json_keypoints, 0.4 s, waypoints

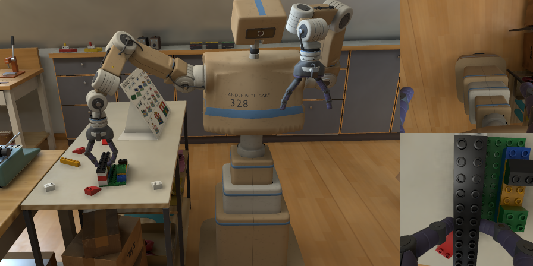R 342 -574 72, 1 -4 -100, -13 99 -4, 24, tips 0 -20 145, 0 21 145. L 388 128 293, 0 0 -100, 0 -100 0, 126, tips 0 75 146, 0 -74 147. Base. Camera 1529 -171 666, -93 -4 -38, -3 100 -3
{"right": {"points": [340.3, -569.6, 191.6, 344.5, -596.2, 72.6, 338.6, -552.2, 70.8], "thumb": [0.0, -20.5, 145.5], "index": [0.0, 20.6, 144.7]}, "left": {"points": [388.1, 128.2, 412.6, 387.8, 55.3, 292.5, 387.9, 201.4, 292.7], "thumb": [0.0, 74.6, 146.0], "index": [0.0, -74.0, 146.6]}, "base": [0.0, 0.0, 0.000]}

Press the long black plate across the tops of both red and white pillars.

{"right": {"points": [338.7, -559.4, 188.0, 343.4, -590.3, 71.2, 339.5, -561.2, 67.1], "thumb": [0.0, 10.4, 129.5], "index": [0.0, -20.9, 121.7]}, "left": {"points": [388.1, 128.3, 412.7, 387.9, 55.5, 292.6, 387.9, 201.6, 292.8]}}
